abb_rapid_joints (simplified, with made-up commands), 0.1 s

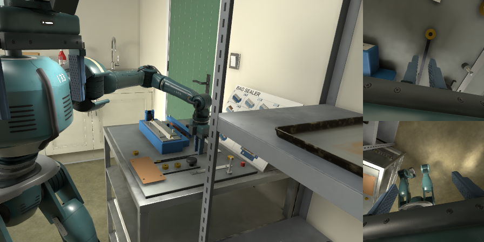R joints 152 35 -120 97 -42 97 -129, 379 -173 383, 0 0 -100, 0 -100 0, 110. L joints 87 89 -99 101 -93 79 65, 368 496 39, 0 1 -100, 80 -61 0, 22. Torso joints 356. Base. Camera 714 -406 481, -41 86 -31, 89 45 5
T_ROB_R: MoveAbsJ [152.3,35.2,-120.3,96.6,-41.5,97.0,-129.3], v10, fine, tool0;
T_ROB_R: g_MoveTo 110.0;
T_ROB_L: MoveAbsJ [87.1,88.8,-98.7,101.2,-92.8,78.7,65.4], v10, fine, tool0;
T_ROB_L: g_MoveTo 21.7;
Set_torso [356.3];
Set_base [0.0,0.0,0.0];

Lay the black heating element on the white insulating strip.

T_ROB_L: MoveAbsJ [86.4,88.6,-99.1,101.0,-93.1,77.6,65.5], v50, fine, tool0;
